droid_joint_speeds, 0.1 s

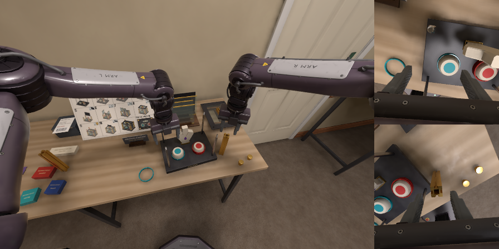R joints 115 25 -122 84 -71 24 -19, 554 -157 184, 0 1 -100, -24 -97 -1, 48. L joints 111 22 -120 89 -68 19 -1, 526 113 144, 0 0 -100, 39 -92 0, 88. Torso joints 749. Base. Head 3 46. Camera 139 2 642, 69 4 -72, 5 -100 0

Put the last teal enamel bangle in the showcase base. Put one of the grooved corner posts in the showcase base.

[0.00, 0.00, 0.00, -0.01, 0.00, 0.01, -0.01, 0.56, 0.01, 0.63, -0.13, 0.62, 0.05, -0.36, 0.02, 0.20, -0.002, 0.000, 0.000, 0.00, 0.00, 0.00]
